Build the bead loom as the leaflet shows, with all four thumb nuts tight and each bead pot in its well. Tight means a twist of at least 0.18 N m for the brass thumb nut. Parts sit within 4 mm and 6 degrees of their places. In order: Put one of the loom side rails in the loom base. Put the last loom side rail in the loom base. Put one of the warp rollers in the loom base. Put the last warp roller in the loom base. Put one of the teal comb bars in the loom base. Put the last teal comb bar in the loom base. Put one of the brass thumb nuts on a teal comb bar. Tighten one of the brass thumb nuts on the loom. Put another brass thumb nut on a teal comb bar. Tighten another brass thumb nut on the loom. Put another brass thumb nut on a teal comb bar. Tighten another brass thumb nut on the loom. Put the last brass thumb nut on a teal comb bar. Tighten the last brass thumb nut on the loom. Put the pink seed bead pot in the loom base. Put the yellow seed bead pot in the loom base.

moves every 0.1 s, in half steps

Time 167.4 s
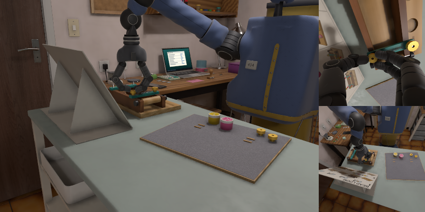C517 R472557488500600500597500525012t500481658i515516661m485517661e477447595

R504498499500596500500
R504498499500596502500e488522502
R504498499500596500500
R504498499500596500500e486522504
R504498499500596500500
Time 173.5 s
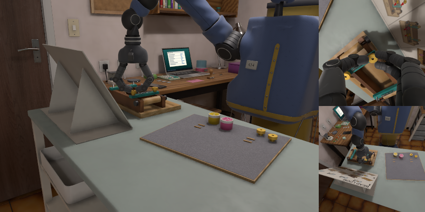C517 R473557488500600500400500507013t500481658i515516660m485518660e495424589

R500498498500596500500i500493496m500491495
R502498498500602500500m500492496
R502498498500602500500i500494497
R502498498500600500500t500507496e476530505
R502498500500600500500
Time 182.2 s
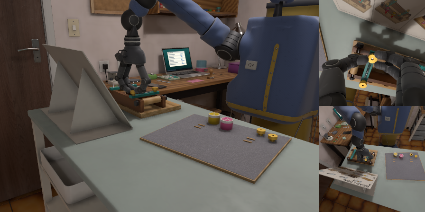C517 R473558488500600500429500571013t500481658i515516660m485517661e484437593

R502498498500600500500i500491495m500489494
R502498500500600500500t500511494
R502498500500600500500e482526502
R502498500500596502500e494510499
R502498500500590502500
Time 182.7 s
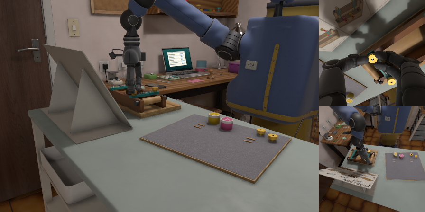C517 R472558488500600500514500599013t500481658i515516660m485517661e480443594

R502498500500590500500e488518502
R502498500500596500500
R502498500500598500500
R502498500500596500500e484524504
R502498500500596500500
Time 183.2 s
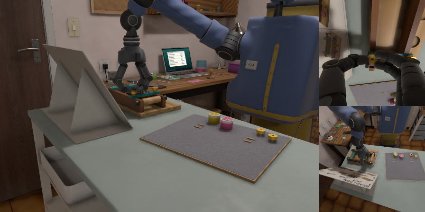C517 R472558488500600500581500559013t500481658i515516660m485517661e477448595

R502498500500596500500
R502498500500596500500e488522502
R502498498500596500500
R502496498500588502500e498504500
R502498498500574500500e518470496
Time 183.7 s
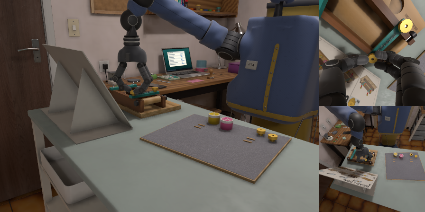C517 R472558489500600500594500467013t500481658i515516660m485518661e475452596

R502498498500560500500e524458495
R502496500500544500500
R502496500500536500500
R502498500500534500500
R502498498500532502500e498506500
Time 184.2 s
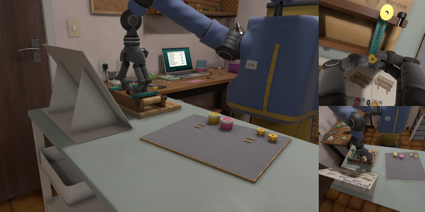C517 R472558489500600500574500433013t500481658i515516660m485518661e477447595

R502496498500532500500
R502496498500528500500
R500498498500520500500
R500496498498514500500
R500496498498512500500
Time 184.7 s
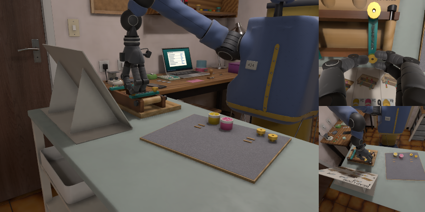C517 R472558489500600500555500417013t500481658i515516660m485518661e476449596

R502496500500512502500
R502496500500512502500
R502498500500512500500t500510495i500491494m500488493
R502498500500512500500
R502496500500498500500
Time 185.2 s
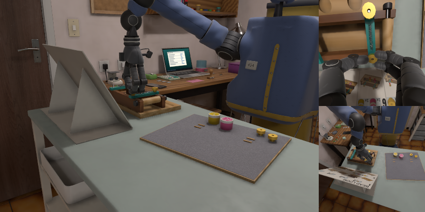C517 R472558489500600500547500412013t500481658i515515660m485518661e476449596

hold
hold
hold
hold
Rt500508497i500493496m500491495
Rt500503499i500497498m500497498e504494499
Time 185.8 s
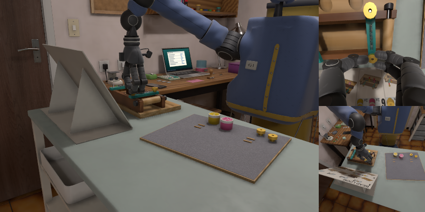C517 R472558489500600500549500413013t500481658i515516660m485518661e476449596

Rt500499500i500501500m500501500
Rt500497500i500502500m500502500e504492499
Rt500496500i500504500m500504500
Rt500495500i500505500m500505500
Rt500497500i500505500
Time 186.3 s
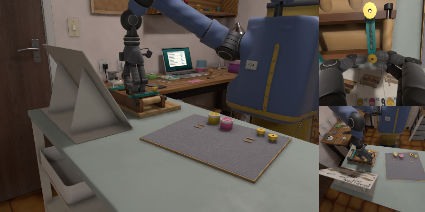C517 R472558489500600500549500413022t500476658i515520660m485522661e477447596

Rm500502499
hold
hold
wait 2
R523470489500490502500
R547450476500478502500
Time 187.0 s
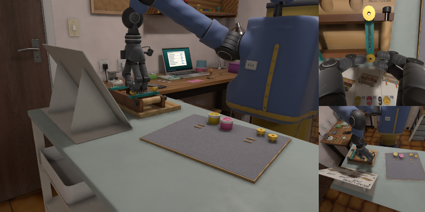C517 R475554487500600500554500416024t500475658i515522660m485523660e478446595

R579466457500460500500e523472457
R603498442500446500500e522480435
R612516435502440500500e520488423
R616518432500440500500e522492418
R616516434500440498500e524492418
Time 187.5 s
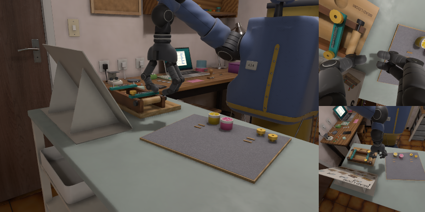C517 R502555471499600500588501452024t500476658i515522660m485523660e485439578

R617514436500438498500e527492416
R614516434500438498500e531494413
R614518434500440498500e537496410
R616516434500440498500e543496410
R616516434498440498500e547498411
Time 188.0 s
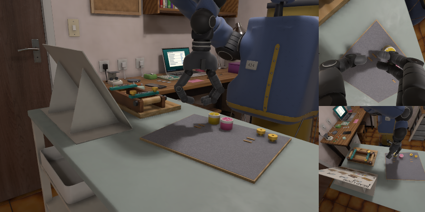C517 R533560453499600501600501508024t500476658i515522660m485523660e497436553

R614516434498440498500e551500411
R614516434498438500500e557500410
R614516434500438500500e565500411
R615516436500440498500e567502414
R601514442500448498500e563504427
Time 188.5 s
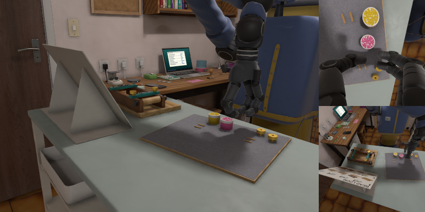C517 R561565438499600501582500557024t500476658i515522660m485523660e515434528

R584510451498456498500e554504438
R562508466498468498500
R542504478498480500500
R519502489498490500500
R506498497
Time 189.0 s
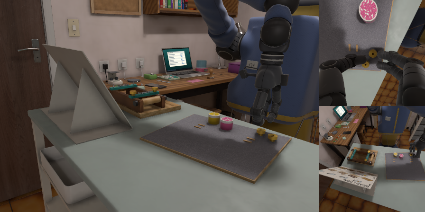C517 R576567429499600500564500577024t500476658i515522660m485523660e526434517

hold
hold
hold
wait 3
R500500502
hold
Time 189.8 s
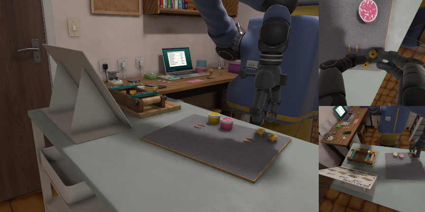C517 R575567429499600500564500577024t500476658i515522660m485523660e525434517

hold
hold
R502518502
R500536502
R500536502
R502522500
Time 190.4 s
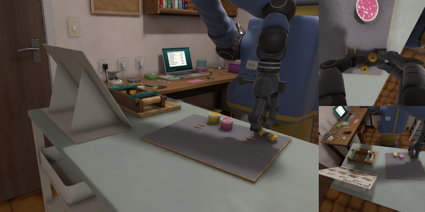C517 R575573430500600500564500577024t500476658i515522660m485523660e524438515

hold
R502500502
Rt500505501i500495500m500496500
R502498500t500506501m500495500
Ri500495500m500495500
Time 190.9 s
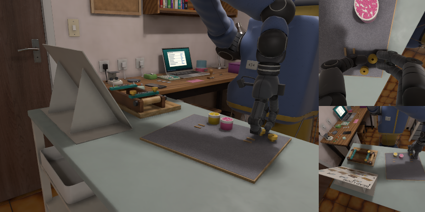C517 R575574430499600500564500577018t500479659i515519660m485521660e523439515

Rt500504500i500495500m500495500
Rt500500499i500498499m500498499
Rt500505496i500496497m500495497
Rt500509494i500493496m500491495
Rt500509494
